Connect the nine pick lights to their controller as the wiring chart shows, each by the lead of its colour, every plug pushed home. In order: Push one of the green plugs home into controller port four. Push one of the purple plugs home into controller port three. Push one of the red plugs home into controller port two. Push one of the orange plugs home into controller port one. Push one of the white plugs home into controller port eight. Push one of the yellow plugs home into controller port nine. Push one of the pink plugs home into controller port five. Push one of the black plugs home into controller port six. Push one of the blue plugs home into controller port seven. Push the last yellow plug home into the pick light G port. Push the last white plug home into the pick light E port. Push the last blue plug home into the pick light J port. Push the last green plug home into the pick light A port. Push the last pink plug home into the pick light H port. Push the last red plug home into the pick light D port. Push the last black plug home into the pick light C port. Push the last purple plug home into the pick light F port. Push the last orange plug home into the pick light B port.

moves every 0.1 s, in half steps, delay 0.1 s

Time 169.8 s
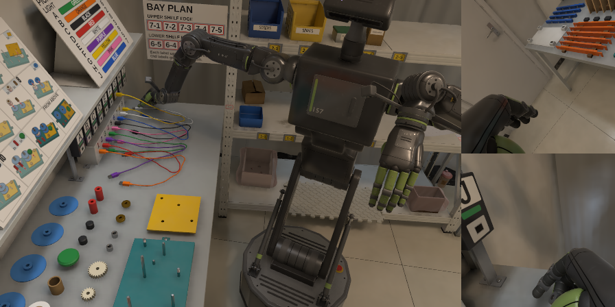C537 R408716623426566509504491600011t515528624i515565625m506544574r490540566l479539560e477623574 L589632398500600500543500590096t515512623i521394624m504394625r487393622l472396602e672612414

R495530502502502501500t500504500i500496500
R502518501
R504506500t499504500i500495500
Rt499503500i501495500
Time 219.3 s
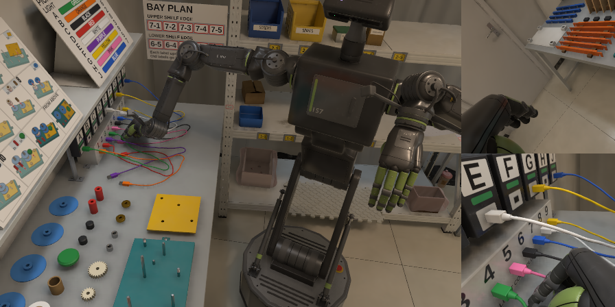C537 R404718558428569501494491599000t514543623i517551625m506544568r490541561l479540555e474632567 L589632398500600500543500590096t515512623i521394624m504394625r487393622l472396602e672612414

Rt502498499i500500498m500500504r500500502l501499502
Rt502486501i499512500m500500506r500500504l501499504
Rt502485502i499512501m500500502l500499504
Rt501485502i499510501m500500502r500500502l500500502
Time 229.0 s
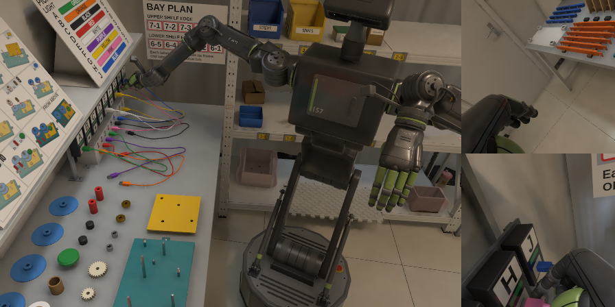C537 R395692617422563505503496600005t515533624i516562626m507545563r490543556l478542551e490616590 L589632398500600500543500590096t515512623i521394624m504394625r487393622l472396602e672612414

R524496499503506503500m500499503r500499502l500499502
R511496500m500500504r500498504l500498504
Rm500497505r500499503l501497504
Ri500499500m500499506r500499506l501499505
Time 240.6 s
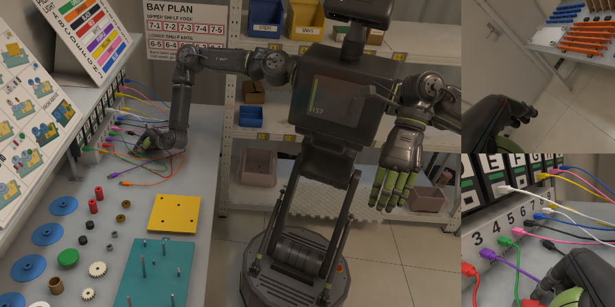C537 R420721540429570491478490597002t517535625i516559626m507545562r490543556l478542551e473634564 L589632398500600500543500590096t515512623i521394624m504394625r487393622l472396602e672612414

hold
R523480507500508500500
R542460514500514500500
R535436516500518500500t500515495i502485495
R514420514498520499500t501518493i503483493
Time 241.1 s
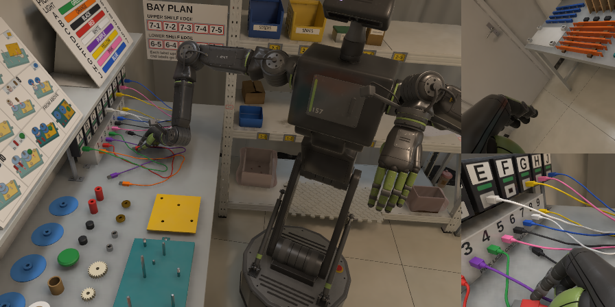C537 R425716542428570496485490598002t516535625i516558626m507545562r490543556l478542551e474632566 L589632397500600501543500590096t515512623i521394624m504394625r487393622l472396602e672612414

R485414516498522499500t501521492i504480492
R460414519500522500500t501523491i504478490
R441420520500524500500t501521492i503480491
R427432521498524499500t501513496i498487495
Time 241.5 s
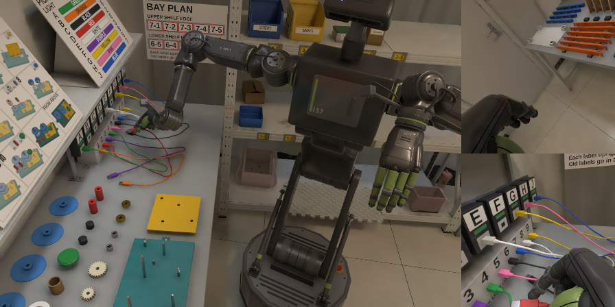C537 R420697547429570508502491600001t515535624i520558626m507545562r490543556l478542551e477625573 L589632398500600500543500590096t515512623i521394624m504394625r487393622l472396602e672612414

R420456518498520499500t504513496
R421476514500514500500
R436494509501508503500t504517494i503485494
R455504504t502520493i503482493
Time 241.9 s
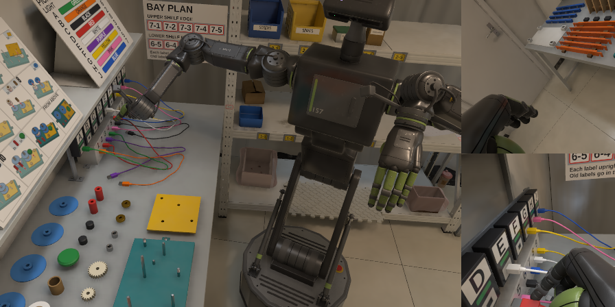C537 R403689551432571517516492598002t517535625i516558626m507545562r490543556l478542551e475627570 L589632398500600500543500590096t515512623i521394624m504394625r487393622l472396602e672612414

R478504502t502522492i504480492
R496500500t501520493i503482493
R504498500500498500500t500513496i501487496
hold
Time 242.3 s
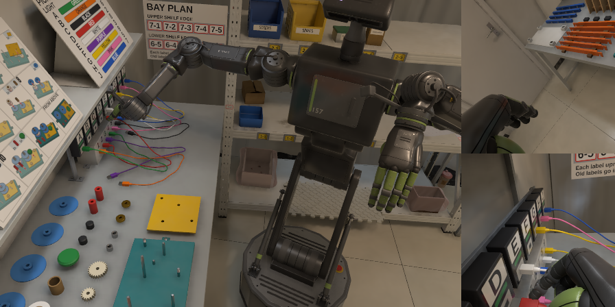C537 R398691551431571517516492598001t517535625i516558626m507545562r490543556l478542551e474629567 L589632398500600500543500590096t515512623i521394624m504394625r487393622l472396602e672612414

hold
R502502501502496507500
R501506503503494514500
R501508503505492515500
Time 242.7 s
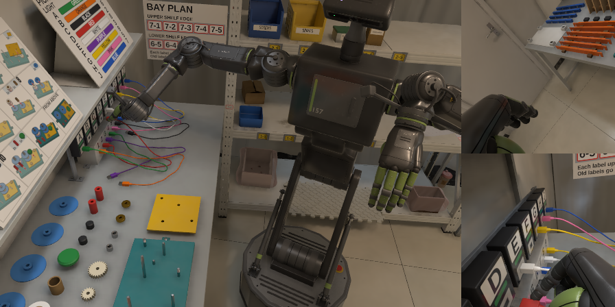C537 R398691551429568516514491599002t517535625i516559626m507545562r490543556l478542551e474629567 L589632397500600500543500590096t515512623i521394624m504394625r487393622l472396602e672612414

R502506501503492514500
R500502500
R496498500
hold
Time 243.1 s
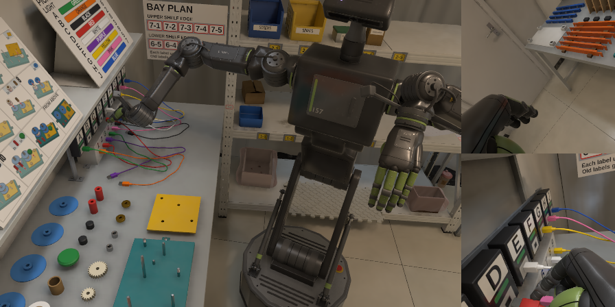C537 R397692551423562514511490599002t517535625i516559626m507545562r490543556l478542551e474629567 L589632398500600500543500590096t515512623i521394624m504394625r487393622l472396602e672612414

hold
hold
R501494503
R499492504
R495494502
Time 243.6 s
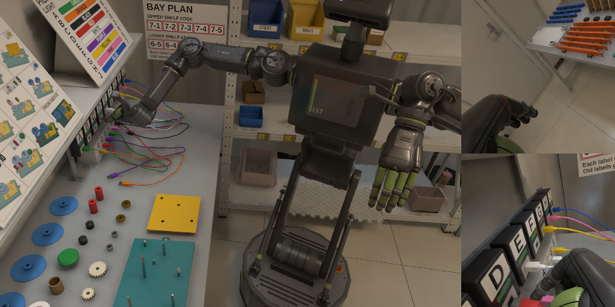C537 R396692551423562514510490599002t517535625i516559626m507545562r490543556l478542551e474629567 L589632398500600500543500590096t515512623i521394624m504394625r487393622l472396602e672612414

R493494502
R491492501
R490490503t500515495i502485495
R491494501t501518494i503482493
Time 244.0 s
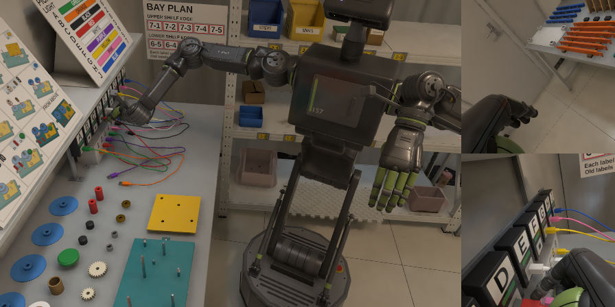C537 R395691551423562514511490599002t516535625i516559626m507545562r490543556l478542551e474630566 L589632397500600500543500590096t515512623i521394624m504394625r487393622l472396602e672612414

Rt503520493i504480492
R496498500t504522491i505477490
Rt504524490i505475489
Rt504527488i506473487
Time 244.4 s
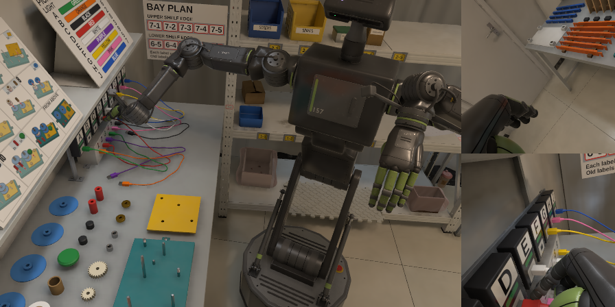C537 R394691551423562514511490599001t515536624i515559626m507545562r490543556l478542551e473630566 L589632397500600500543500590096t515512623i521394624m504394625r487393622l472396602e672612414

hold
R495496502t505531485i507468483
R489498502i506468484
R489498502t502515495i503484494
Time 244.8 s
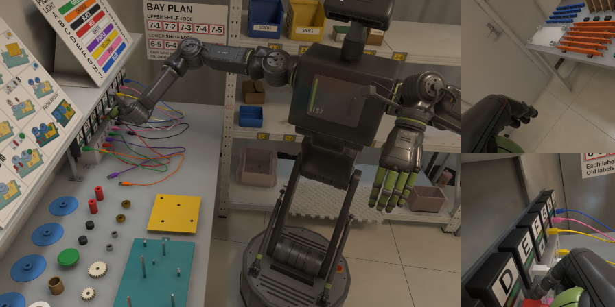C537 R394691551423562514511490599000t515536624i516559626m507545562r490543556l478542551e473630566 L589632397500600500543500590096t515512623i521394624m504394625r487393622l472396602e672612414

R495498502t500499500i499500500
R497500501t501497500i500502500
R501500503t501495500i500503500
R514502503497498503500i500503499
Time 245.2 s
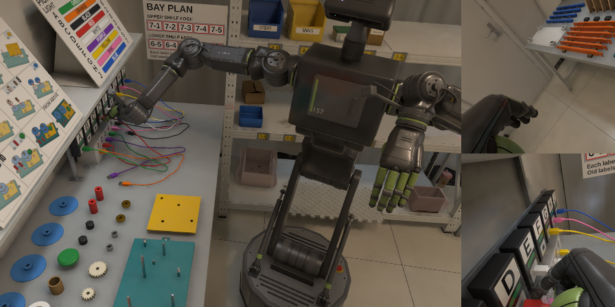C537 R393691551423562514511491599004t515534624i515561626m507545562r490543556l478542551e473630566 L589632397500600501543500590096t515512623i521394624m504394625r487393622l472396602e672612414

R527502502491494505500
R527500502491494505500i500501500m500499505r500498504l500498504
Rm500499504r500499504l500499503
Ri500499500m500499508r500498507l501498506
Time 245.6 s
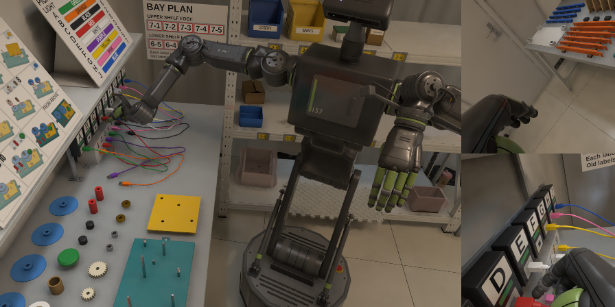C537 R396692551421561509508495600008t516531624i515564625m507544564r490542557l478541552e475628569 L589632398500600500543500590096t515512623i521394624m504394625r487393622l472396602e672612414

Rl501499504
Rt499500500m500501504r500500503l500500503
Rm500500502r500500502l500500502
Rm499500502r500500502
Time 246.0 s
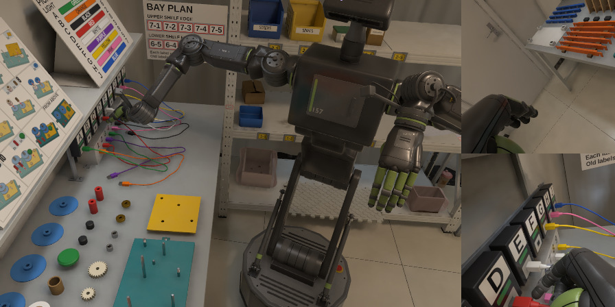C537 R396692551421561509508495600007t516531624i516563626m507543571r490541564l478539558e475628569 L589632397500600500543500590096t515512623i521394624m504394625r487393622l472396602e672612414

R506496502m499500502
Rt500504500i500495500m500500502r500500501l501500501
R504498501
Rt500504500i500494500
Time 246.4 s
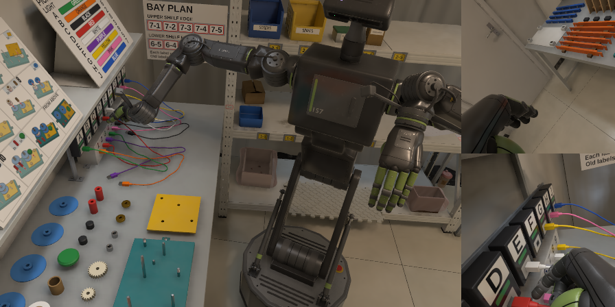C537 R397692551421561509508495600006t515532624i516562626m506543574r490541565l479539559e475627569 L589632398500600500543500590096t515512623i521394624m504394625r487393622l472396602e672612414

Rt500504500i501494500
Rt500501500i500497499
Rt501506498i502492497m500500499r500500499l500500499
R500496500i501493497m500500497r500500498l500500498
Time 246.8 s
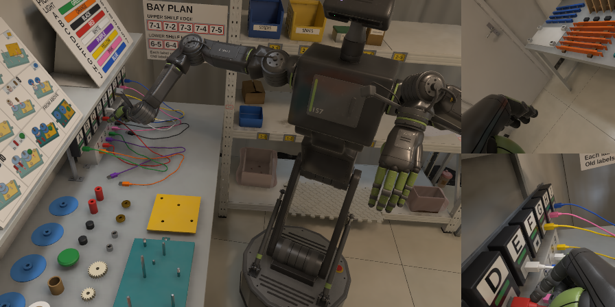C537 R397692551421561509508495600001t515535625i516558626m506543574r490541566l479539560e475627569 L589632398500600500543500590096t515512623i521394624m504394625r487393622l472396602e672612414

R491496496t501509498i501492498
R484496492m500500498r500500498l500500498
R478496491
R475496492i502488496m500500499
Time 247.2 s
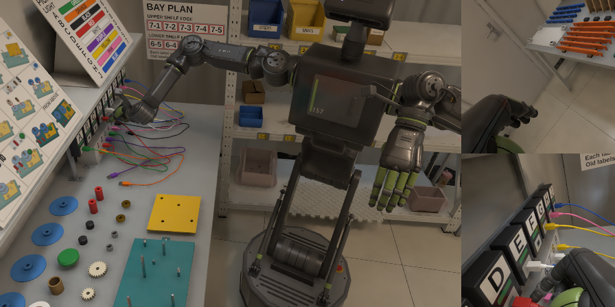C537 R396692550421561509508495600000t513537624i516559626m507543571r490540564l479539557e474628568 L589632398499600500543500590096t515512623i521394624m504394625r487393622l472396602e672612414

R482498497t506507498i502486495
Rt508508498i503484495m500500499r500500499
R490502498t505511497i503483495m500500499l500501499
Rt501513496i503483495m500500498r500501499
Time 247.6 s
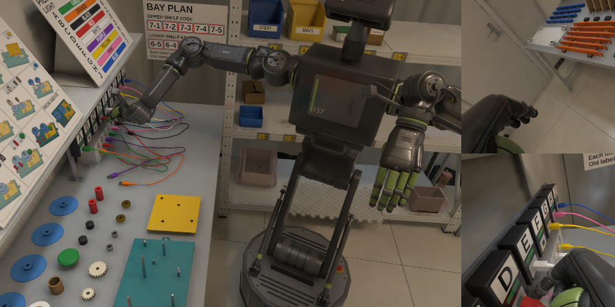C537 R393692550421561509508495600001t516535625i515559626m507544571r490540563l479539557e474629567 L589632398500600500543500590096t515512623i521394624m504394625r487393622l472396602e672612414

Rt501514496i503483494r500501499
Rt501513496
R498498499t501506498i501492497
R499498502t500499500i499500500m500500501r500499500
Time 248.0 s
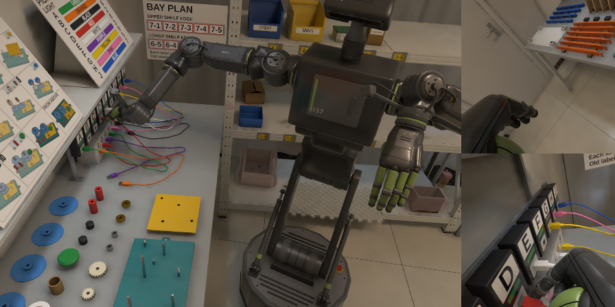C537 R393692550421561509508495600001t516536625i516559627m507544569r490541561l478540556e474629567 L589632398500600500543500590096t515512623i521394624m504394625r487393622l472396602e672612414

R499498504t500497500i499502500
Rt500496500i500504500
Rt500490500i500510499m500500502r500500502l500500501
Rt500492500i500508499m500500502l500500502
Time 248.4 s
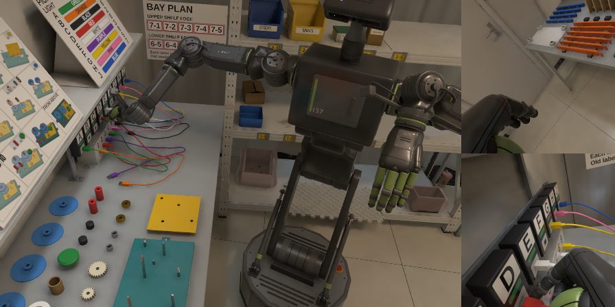C537 R393692550421561509508495600005t516533625i515562627m507544570r490540562l478540556e474629567 L589632397500600500543500590096t515512623i521394624m504394625r487393622l472396602e672612414

Rt499496500i499504499m500500502r500500502
Ri499499500m500500502r500500502l500500502
R516496502i500499500r500500502
R531496503i500499500m499500502r500500502
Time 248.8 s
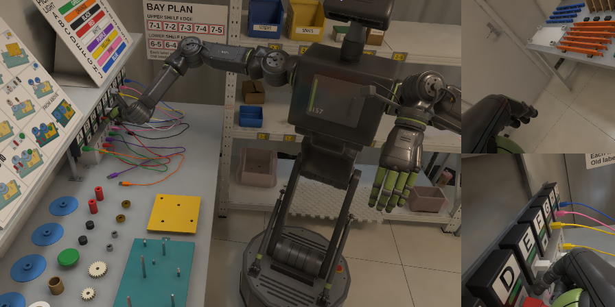C537 R393692550421561509508495600016t515525625i515569626m507544572r490540564l478540558e474629567 L589632398500600500543500590096t515512623i521394624m504394625r487393622l472396602e672612414

R528496506l501499501
Rm500500501
hold
hold
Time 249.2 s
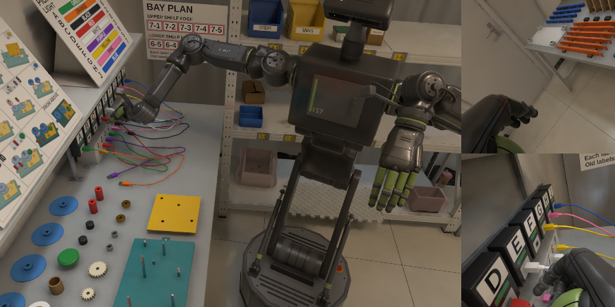C537 R397692551421560509508495600015t515526625i515568626m506543574r490540566l479539559e475627570 L589632398500600500543500590096t515512623i521394624m504394625r487393622l472396602e672612414

R495496496
R489496496
R486496497
R489496496
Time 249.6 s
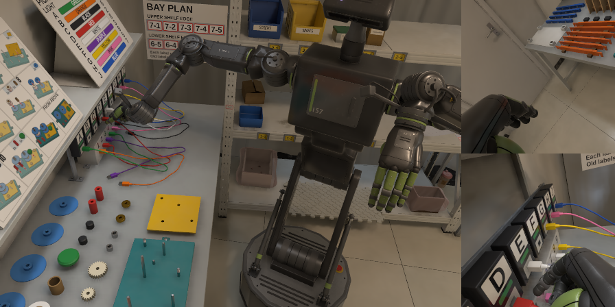C537 R396692551421561509508495600015t515526625i515568626m507543574r490540566l479539560e475628569 L589632397500600500543500590096t515512623i521394624m504394625r487393622l472396602e672612414

R494496498
hold
hold
Rt500506500i500494500
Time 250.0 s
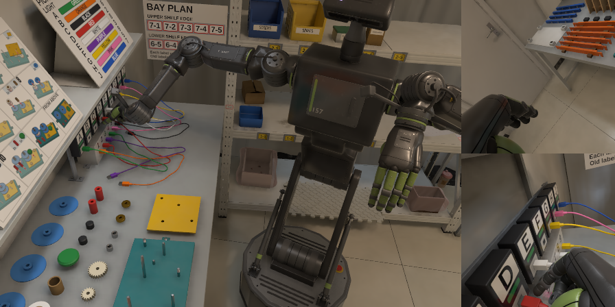C537 R394692550421561509508495600015t515526625i515568626m507543574r490540566l479539560e474629568 L589632398500600500543500590096t515512623i521394624m504394625r487393622l472396602e672612414

hold
Rt500506500i501493500
Rt500506500i501493500
Rt500505500i500498500
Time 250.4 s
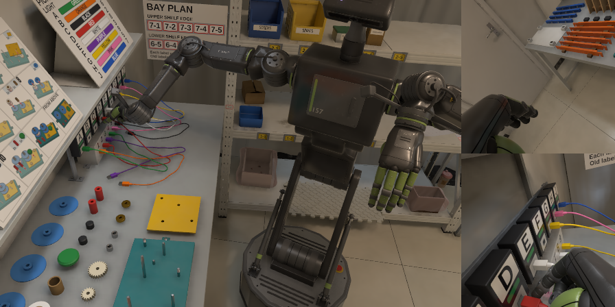C537 R394692550421561509508495600006t515532625i515562626m507543574r490540566l479539560e474629568 L589632398500600500543500590096t515512623i521394624m504394625r487393622l472396602e672612414

Rt500506499
Rt500506498i501491498
Rt501515494i503480493m500500497r500500498l500500498
Rt502523490i505471488r500500497
Rt503526489i506470486m500500497l501500497
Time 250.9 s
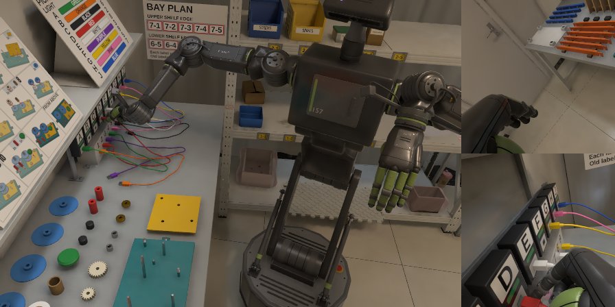C537 R394692550421561509508495600001t515536624i515559626m507544573r490540565l479539558e474629568 L589632398500600500543500590096t515512623i521394624m504394625r487393622l472396602e672612414

Rm500500497r500500497
Rm500500497r500500497l501501498
Ri506472487m500500497r500500497l500500498
Rm500500497r500500497l500500498
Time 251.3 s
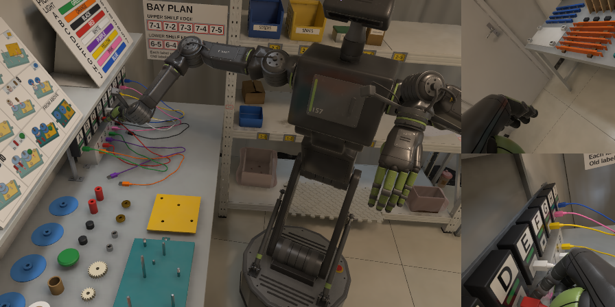C537 R394692550421561509508495600000t515536624i516559626m507544569r490540561l479540555e474629568 L589632398500600500543500590096t515512623i521394624m504394625r487393622l472396602e672612414

hold
R500496500t503529487i506469484m500500497r500501497l500501498
R494496504t504531485i507467482m500500497l500501498
R489496506t503524490i505474488m500500498l500500499
R491496505t501508497i501491497m500500501r500499501l500499501
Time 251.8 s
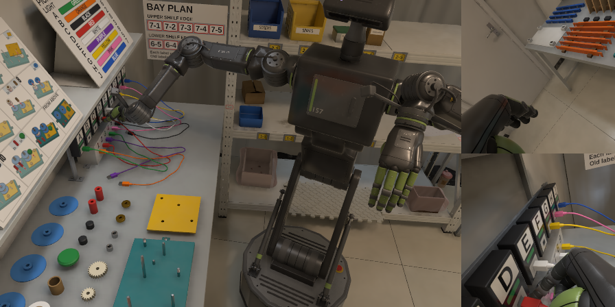C537 R393692550421561509508495600000t515536624i516559626m507544565r491541558l479540553e474629568 L589632398500600500543500590096t515512623i521394624m504394625r487393622l472396602e672612414

R496498505t502499500i500501500m500500502
R500500504t502497500i500503500
R505500504t502496500i500504500
R518498503
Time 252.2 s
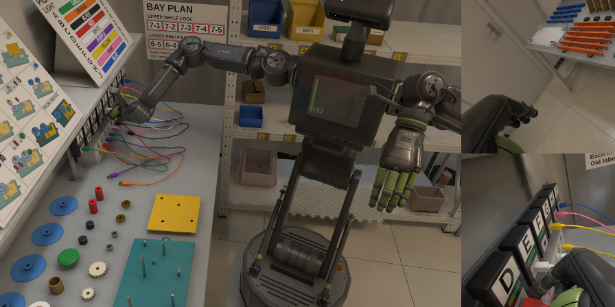C537 R393692551421561509508496600004t515534624i515561626m507544566r491540559l479539553e474629568 L589632397500600501543500590096t515512623i521394624m504394625r487393622l472396602e672612414

R527496502t500498500i499502500
R521496502m500499503r500500503l500500502
Ri500500499m500498504r500500504
R504498501i500499499m500498504r500500503
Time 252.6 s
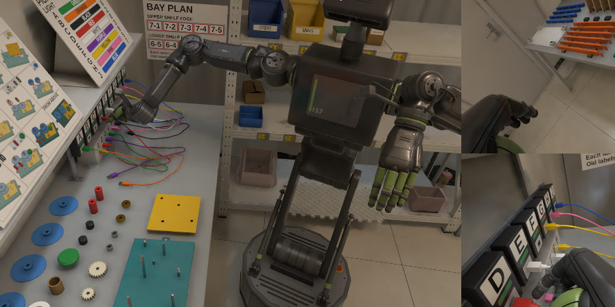C537 R396692551421560509507495600008t515531624i515564626m507544567r491540559l479539554e475628569 L589632398500600500543500590096t515512623i521394624m504394625r487393622l472396602e672612414

Ri500499500m500500502r500500502l500500502
Rm499500502r499500502
R503498499
Rt500504500i501494500m500501503r500501503l501500503
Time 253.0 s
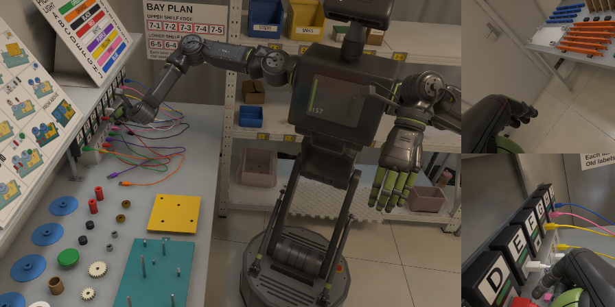C537 R397692551421561509508495600007t515531624i515563626m507542571r490540563l478539557e475628569 L589632397500600500543500590096t515512623i521394624m504394625r487393622l472396602e672612414

R501498498
Rt500504500i501493499
R503496499t500499500i500498499
Rt501510497i502488496m500500499r500500499l500500499
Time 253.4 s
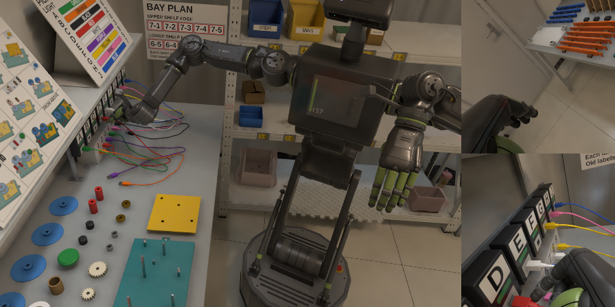C537 R396692551421561509508495600002t515534624i516559626m507543574r490541566l479539559e475628569 L589632398500600500543500590096t515512623i521394624m504394625r487393622l472396602e672612414

Rt502521492i504478491m500500497r500500497l500500497
R500496500t503529487i505471486
R492496499t504529487i506471485m500500497r500500497l501500497
R483496495t504529486i506470483m500500497r499500497
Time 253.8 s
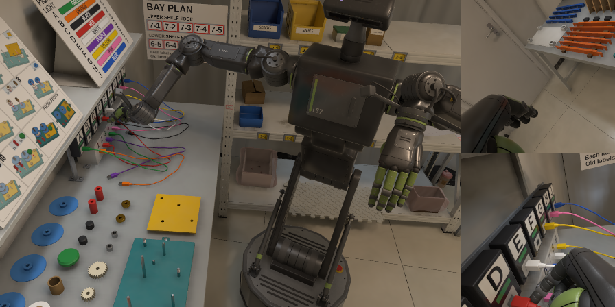C537 R397692551421561509508495600000t515537623i516555625m507543571r491541564l479539557e475628569 L589632398500600500543500590096t515512623i521394624m504394625r487393622l472396602e672612414

R475496492m500500497l500500498
R471498493t504528486i506469483m500500497r500500497l500500498
R472498494m500500497l500500498
Rm500500497r500501497l500501498
